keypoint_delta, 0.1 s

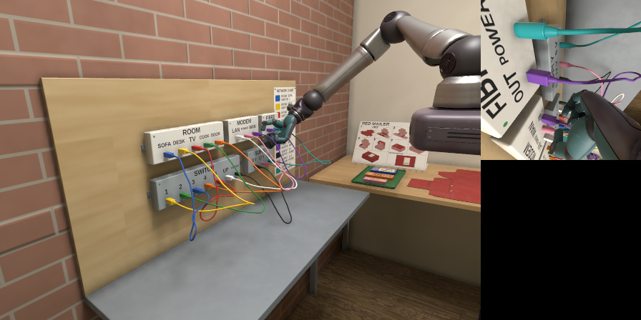R 69 157 1022, -95 0 -30, 0 100 0, 13, tips 17 27 106, 17 67 108, 6 43 74, -10 40 66, -21 39 59. Base. Camera 1278, -1 24 97, 100 4 0

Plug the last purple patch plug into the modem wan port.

R500499500499506500499493500t500505500i501495500m500500501r500500500l500500500
